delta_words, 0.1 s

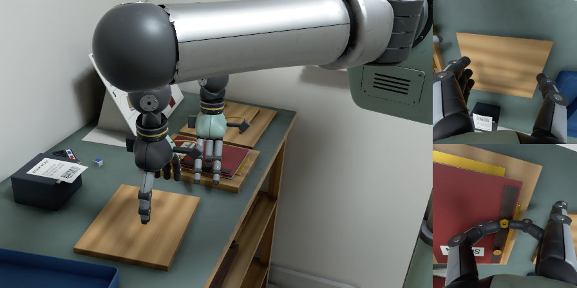R 13 614 1066, 1 100 -9, -7 -9 -99, 12, tips 0 -17 128, 23 88 140, 0 13 130, -23 87 141. L -95 544 819, 3 99 13, -22 14 -97, 118, tips 0 69 145, 23 -67 147, 0 -67 147, -23 -67 147. Base. Camera 654, 2 46 89, 100 -5 0

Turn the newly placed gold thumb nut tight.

R down 2 away 1 cw 27 close 12t500502499i500505496m500497499r500500500 L right 0 open 1t500500500i500500500m500500500r500500500 B500500500
